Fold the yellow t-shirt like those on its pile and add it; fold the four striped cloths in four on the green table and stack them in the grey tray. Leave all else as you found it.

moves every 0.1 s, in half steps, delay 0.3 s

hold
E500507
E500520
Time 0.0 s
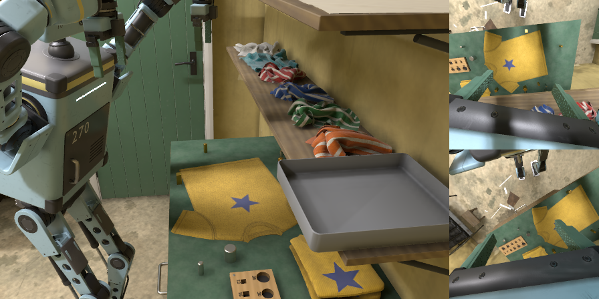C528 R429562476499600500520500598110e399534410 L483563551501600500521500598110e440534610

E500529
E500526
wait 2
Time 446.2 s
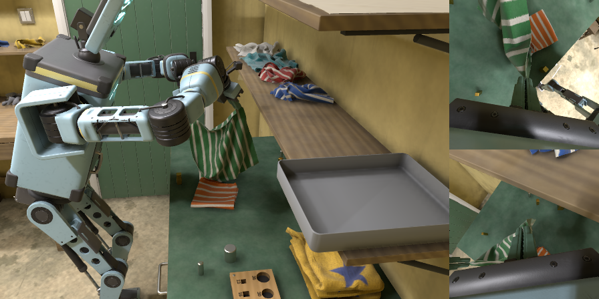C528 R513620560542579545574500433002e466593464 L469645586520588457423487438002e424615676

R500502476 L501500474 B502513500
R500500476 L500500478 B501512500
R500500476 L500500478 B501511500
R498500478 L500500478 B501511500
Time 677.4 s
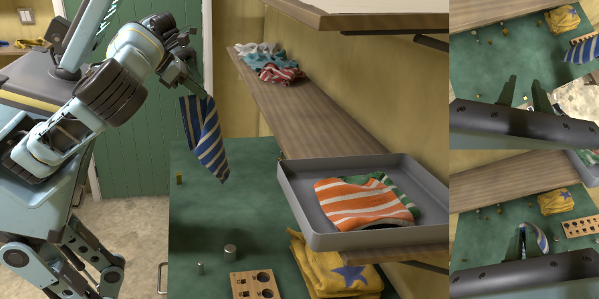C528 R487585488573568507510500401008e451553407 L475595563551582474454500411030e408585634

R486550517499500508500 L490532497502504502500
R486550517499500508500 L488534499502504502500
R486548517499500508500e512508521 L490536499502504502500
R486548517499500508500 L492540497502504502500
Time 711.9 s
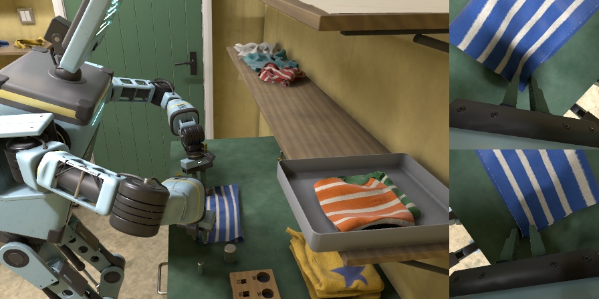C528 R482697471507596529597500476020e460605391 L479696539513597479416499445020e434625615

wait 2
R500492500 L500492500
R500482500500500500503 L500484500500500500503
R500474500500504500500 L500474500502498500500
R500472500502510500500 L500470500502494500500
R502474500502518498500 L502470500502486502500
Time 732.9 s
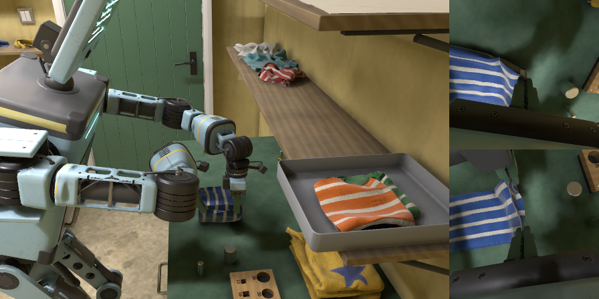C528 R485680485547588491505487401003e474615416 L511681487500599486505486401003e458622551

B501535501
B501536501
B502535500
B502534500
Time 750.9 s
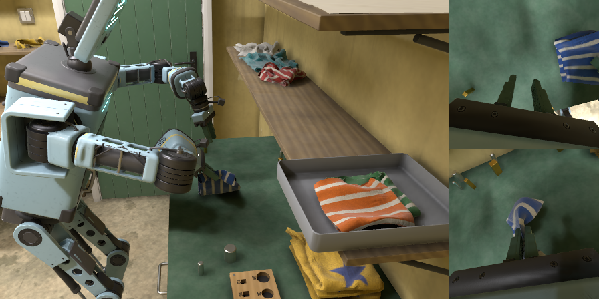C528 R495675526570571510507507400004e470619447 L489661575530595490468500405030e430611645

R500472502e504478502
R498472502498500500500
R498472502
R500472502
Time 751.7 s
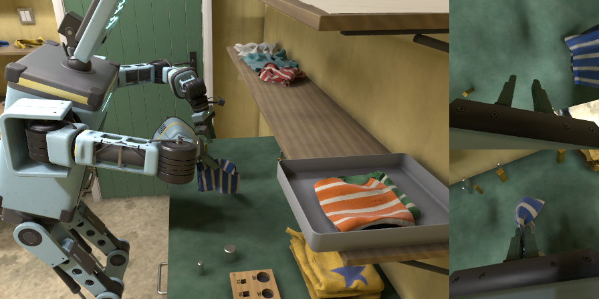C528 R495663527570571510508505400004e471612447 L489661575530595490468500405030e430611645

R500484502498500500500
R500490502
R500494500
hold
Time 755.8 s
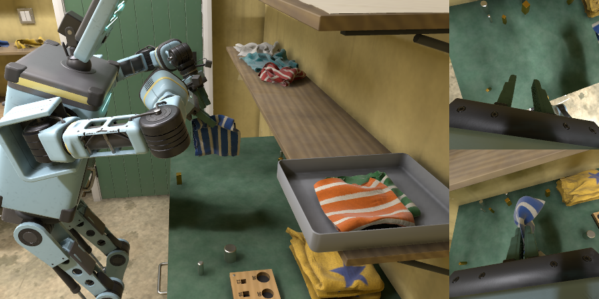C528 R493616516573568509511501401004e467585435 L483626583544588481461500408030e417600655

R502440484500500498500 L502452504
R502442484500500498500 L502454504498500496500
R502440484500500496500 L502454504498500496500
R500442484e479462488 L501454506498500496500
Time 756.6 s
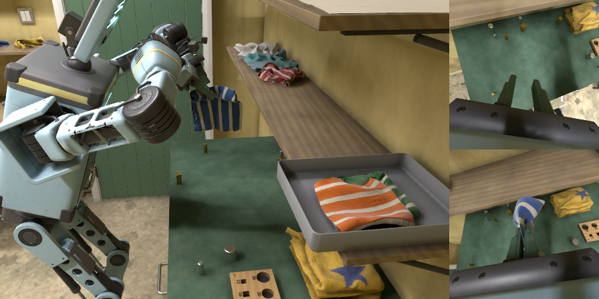C528 R493590509575566508511500401004e461573430 L483605586552583478460500408030e415592656

R502442486500500498500 L506456503496500496500
R501448488 L506462503
R501458490498500498500 L504468502498500498500
R501468492 L504476500500500496500
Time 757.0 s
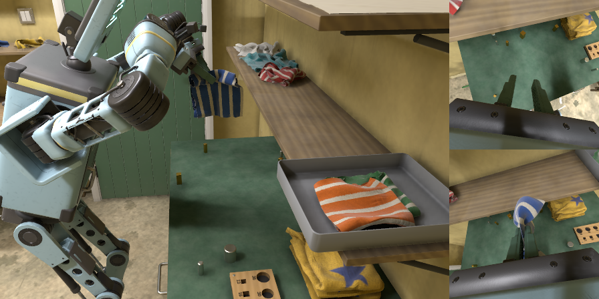C528 R493577505575565509511500401004e457565427 L484595587554581477460500408030e415589655

R500478496 L504484500
R500488498
hold
hold
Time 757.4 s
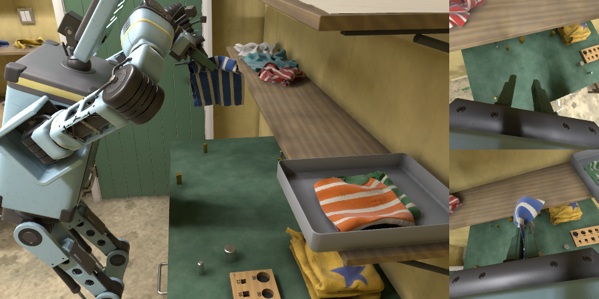C528 R494567503576564508511500401004e454561427 L484588587556579476460500408030e416586653

hold
hold
hold
L500500502
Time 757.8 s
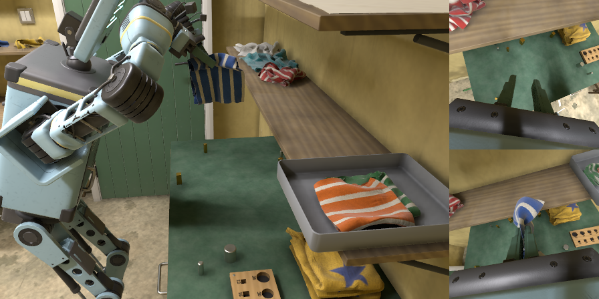C528 R494566503576564508511500401004e454561427 L485587587556579476460501408030e417586653

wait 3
B500499500
B500497500
B501493500
B502489500
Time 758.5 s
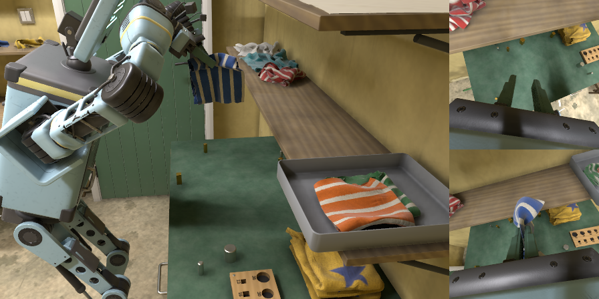C528 R494566503576564508511500401004e454561427 L485587587556579476460501408030e416586653

B502485500
B503481500
B503478500
B503475500
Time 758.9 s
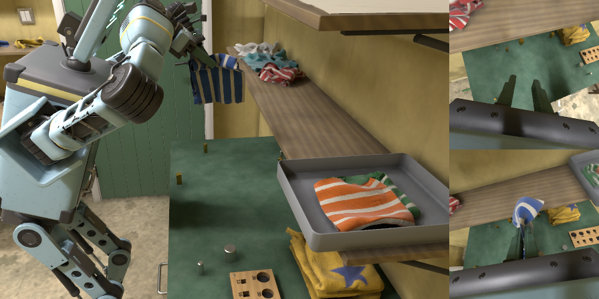C528 R494566500576564508511500401004e455561424 L485587585556579476460500408030e417586651

B504472500
B505470500
L502500498 B505468500
B504466500
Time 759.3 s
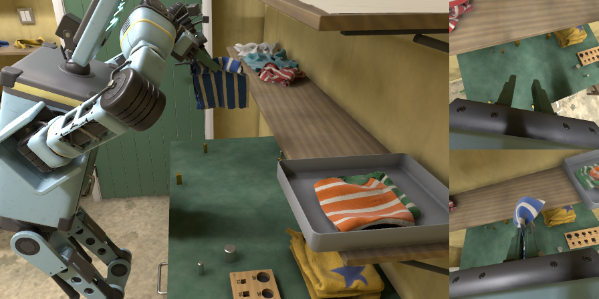C528 R497566491576564508511500401004e457561415 L488587575556579476460500408030e419586641

B505464500
B505463500
B505462500
B505462500
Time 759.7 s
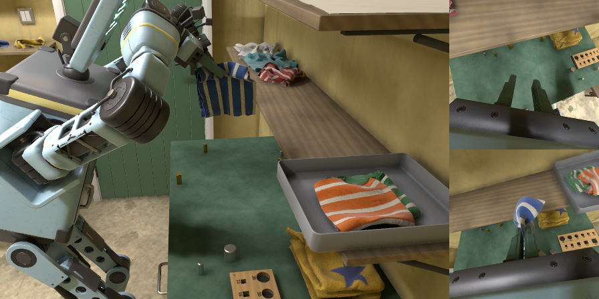C528 R501566477576564508511500401004e461561401 L492587562556579476460500408030e423586628

B505462500
B505463500
B505464500
B505464500
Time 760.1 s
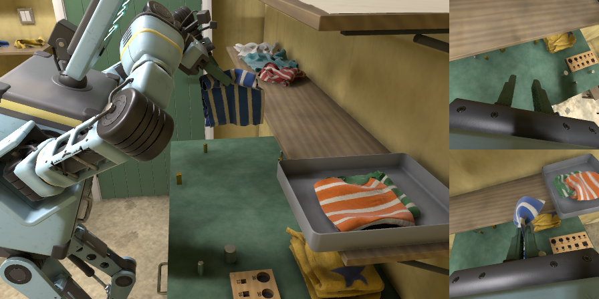C528 R505566461576564508511500401004e465561385 L496587545556579476460501408030e427586611

B505466500
B505468499
L500500502498500500500 B504470499
B504472500
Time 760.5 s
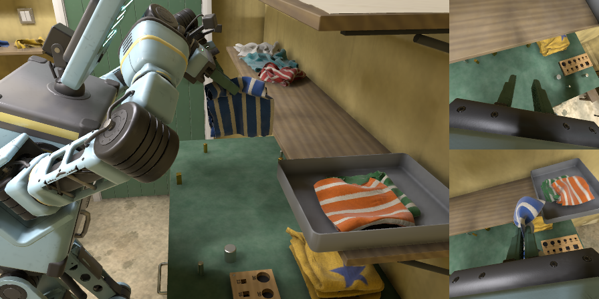C528 R509566445576564508511500401004e469561369 L500587529556579476460501408030e431586595

B504475501
B503479500
B502482500
B502486500
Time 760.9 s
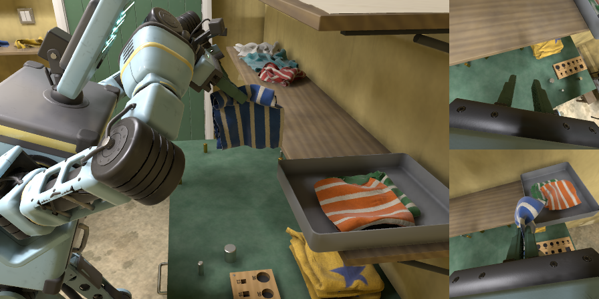C528 R512566431576564508511500401004e472561356 L503587516556579475460500408030e435586582

B502489500
B501493500
B500496500
hold
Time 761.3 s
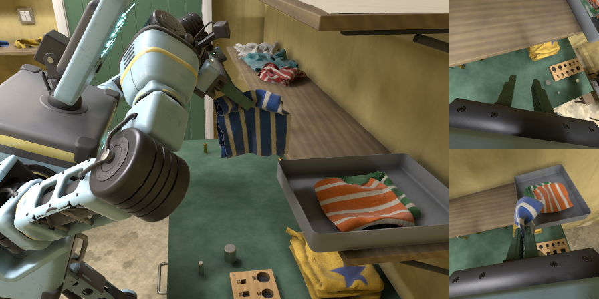C528 R514566423576564508511500401004e475561348 L505587508556579475460500408030e437586574

hold
hold
hold
hold
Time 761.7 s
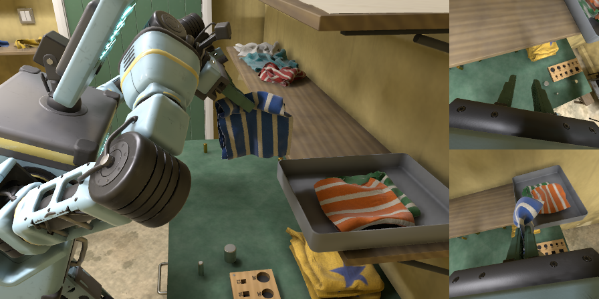C528 R515566421576564508511500401004e475561346 L506587506556579475460500408030e437586572

hold
hold
hold
hold
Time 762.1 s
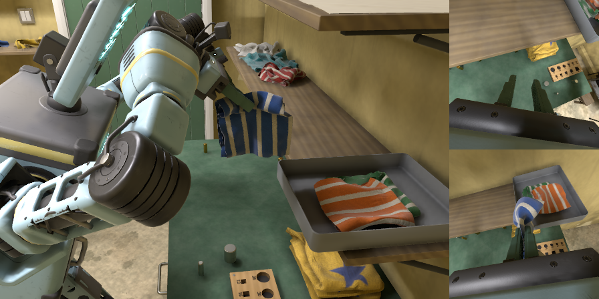C528 R515566421576564508511500401004e475561346 L506587506556579475460500408030e437586572

hold
hold
hold
hold
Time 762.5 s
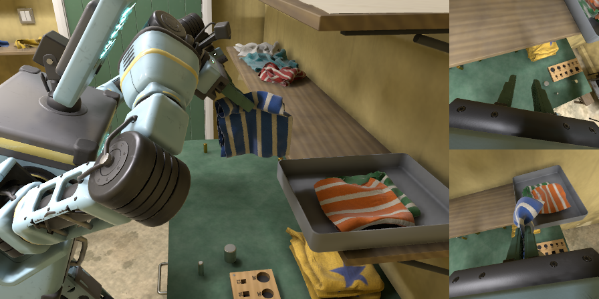C528 R515566421576564508511500401004e475561346 L506587506556579475460500408030e437586572

hold
hold
hold
hold
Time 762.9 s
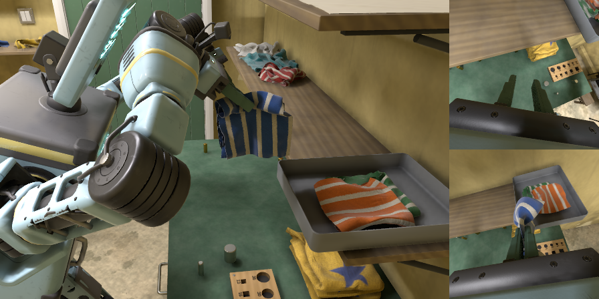C528 R514566421576564508511500401004e475561346 L506587506556579475460500408030e437586572

hold
hold
hold
hold
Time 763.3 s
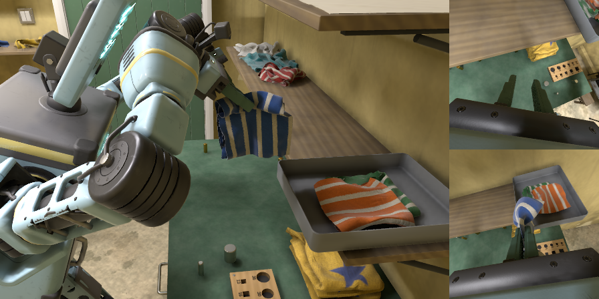C528 R514566421576564508511500401004e475561346 L506587506556579475460500408030e437586572

hold
hold
R506500499
R514500500
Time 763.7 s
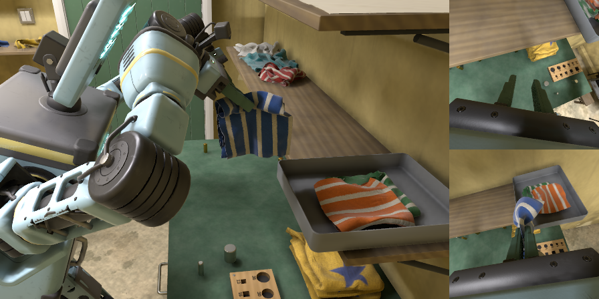C528 R515566421576564508511500401004e475561346 L506587506556579475460500408030e437586572

R524500499
R532500500
R540502499500500498500
R545502497
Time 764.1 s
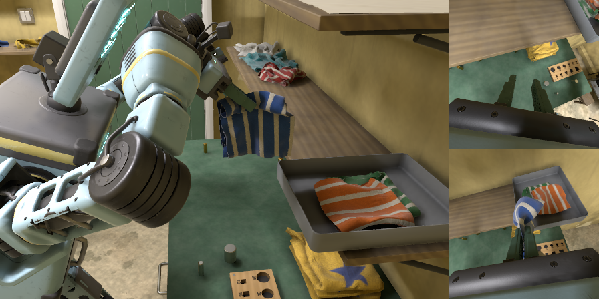C528 R516566421576564508511500401004e475561346 L506587506556579475460500408030e437586572

R549502496
R549502496
R549504497500500498500
R549504496
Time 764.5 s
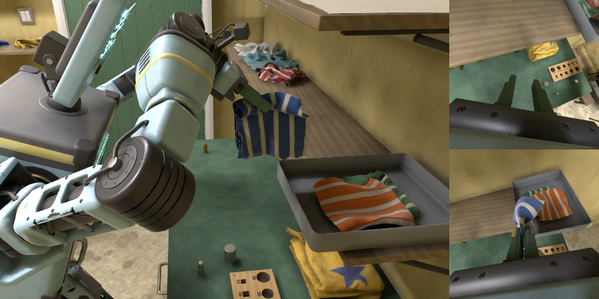C528 R524566421576564508511500401004e477563346 L506587506556579475460500408030e437586572

R549504496
R549504496
R549506497
R547504497
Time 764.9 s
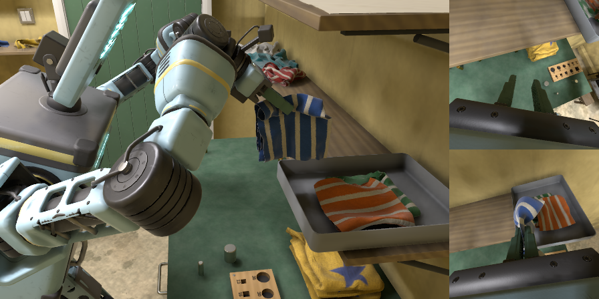C528 R535567420577564508511500401004e479566348 L506587506556579475460500408030e437586572

R547504497
R549506497502500500500
R549508497
R547506497502500502500
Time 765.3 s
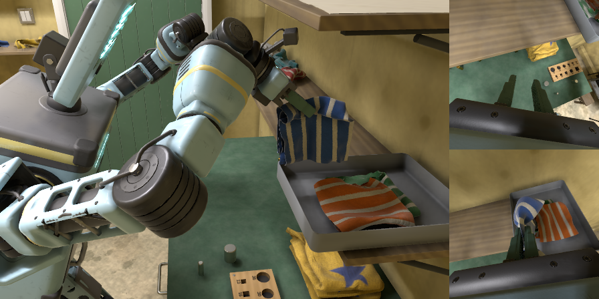C528 R546568419577564508511500401004e481568350 L506587506556579475460500408030e437586572

R547508497502500502500
R545512495502500502500
R541520493504500502500
R536526488506500505500
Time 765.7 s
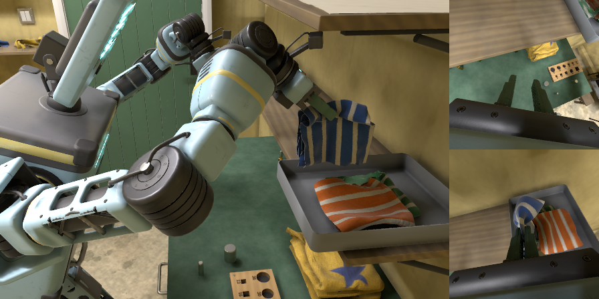C528 R557570419576565509511501401004e483570353 L506587506556579475460500408030e437586572

R526528487504500504500e501508494
R515526488504500504500e499506490
R507520491e501512490
R503516494502500502500
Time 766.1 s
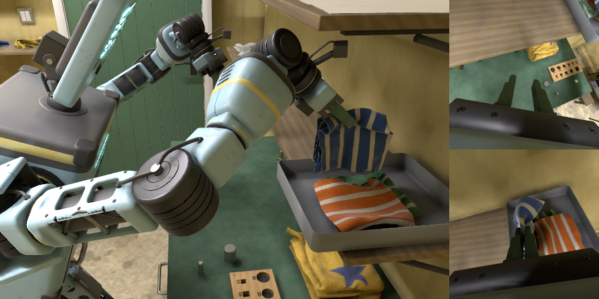C528 R566574417574566511511505401004e485573355 L506587506556579475460500408030e437586572

R502510496
hold
hold
hold
